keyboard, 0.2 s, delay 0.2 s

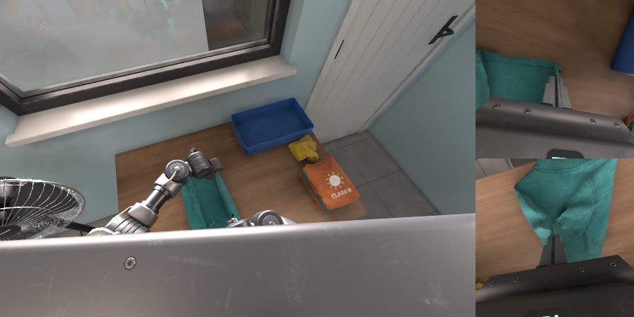R -17 753 100, -12 98 18, -94 -6 -34, 3. L -109 804 370, 15 94 31, 91 -25 34, 2. Base. Camera 854, 0 88 48, 100 0 0

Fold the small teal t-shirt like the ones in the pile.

R> a18 f2 s7 i1 l1 x3 L> a6 s2 i1 l2 x2
